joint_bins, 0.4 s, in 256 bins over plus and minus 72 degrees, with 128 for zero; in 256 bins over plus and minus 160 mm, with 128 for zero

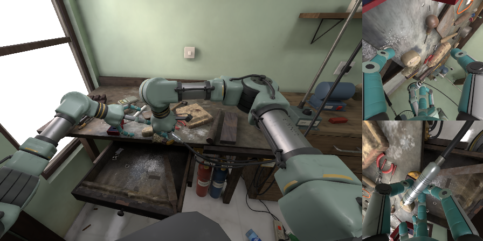R joints 99 29 -93 102 120 -118 -14, 545 -152 58, 24 -18 -95, -54 79 -29, 14, tips 0 -29 146, 2 5 145, -10 4 143. L joints 74 11 -52 55 117 -83 -144, 669 -53 69, 14 -77 -62, 90 -16 40, 125, tips 0 71 147, 61 -35 147, -61 -35 147. Torso joints 208. Base. Head -22 36. Camera 107 -34 460, 75 -30 -59, -37 -93 0

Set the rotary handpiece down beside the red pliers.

121 119 140 76 136 125 85 0 128 128 128 128 128 128 128 128 128 128 130 128 132 128 128 131 240 128 128 128 127 128 128 128 128 128 128 128 128 128 128 128
